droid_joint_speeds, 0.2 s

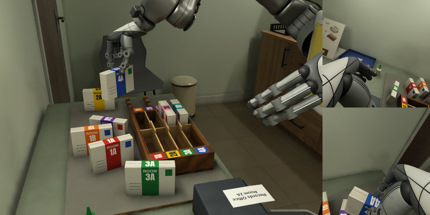R joints 122 38 -113 101 81 -65 131, 725 -25 230, 15 18 -97, 80 -60 1, 10, tips 16 33 134, 17 69 136, 7 49 68, -11 46 60. L joints 56 146 -52 144 -79 23 -83, 392 324 290, 45 -59 -67, -73 -68 10, 104, tips 9 10 133, 25 -112 135, 6 -113 135, -11 -113 131. Torso joints 605. Base. Camera 598 803 484, 0 -91 -42, -100 0 0

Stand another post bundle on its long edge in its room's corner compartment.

[0.15, 0.25, 0.14, 0.57, -0.16, 0.22, -0.24, 1.00, 0.000, 0.000, 0.000, 0.000, 0.000, 0.000, 0.000, 0.000, 0.000, 0.000, 0.000, 0.000, -0.02, -0.01, 0.01, 0.00, -0.03, -0.01, 0.03, 0.00, 0.000, 0.000, 0.000, 0.000, 0.000, 0.000, 0.000, 0.000, 0.000, 0.000, 0.000, 0.000, 0.004, 0.000, 0.000, 0.00]
